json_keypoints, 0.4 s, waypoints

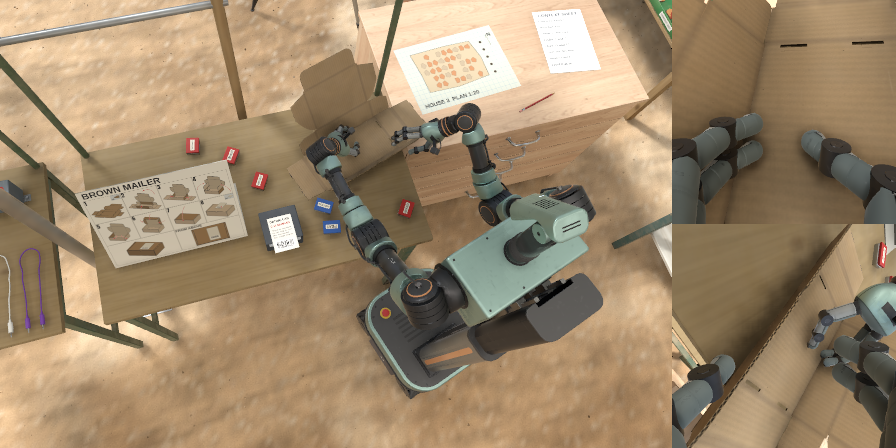R 533 -92 105, 33 61 -72, 46 57 69, 75, tips 0 -47 146, 12 45 147, -12 45 147. L 675 12 22, 21 -70 -68, -98 -11 -19, 29, tips 0 22 144, 12 -24 146, -12 -24 146. Base. Camera 40 595 1601, 24 -22 -95, -54 -84 6
{"right": {"points": [492.8, -165.1, 191.8, 511.2, -119.2, 72.6, 554.5, -65.6, 137.6], "thumb": [0.0, -46.6, 145.7], "index": [11.5, 45.4, 147.3], "middle": [-11.5, 45.1, 147.4]}, "left": {"points": [649.5, 96.3, 103.1, 650.8, 9.3, 16.9, 698.3, 14.5, 26.2], "thumb": [0.0, 21.9, 144.1], "index": [11.5, -23.8, 146.4], "middle": [-11.5, -23.8, 146.4]}, "base": [0.0, 0.0, 0.000]}

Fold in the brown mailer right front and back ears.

{"right": {"points": [555.0, -213.4, 184.6, 510.5, -159.5, 62.7, 635.3, -115.1, 124.4], "thumb": [0.0, -74.4, 146.0], "index": [11.5, 73.7, 146.5], "middle": [-11.5, 73.6, 146.6]}, "left": {"points": [645.5, 94.3, 76.9, 639.1, 10.0, -14.1, 701.4, 16.3, -1.9], "thumb": [0.0, 37.1, 148.6], "index": [11.5, -24.2, 146.5], "middle": [-11.5, -24.2, 146.5]}, "base": [0.0, 0.2, 0.000]}
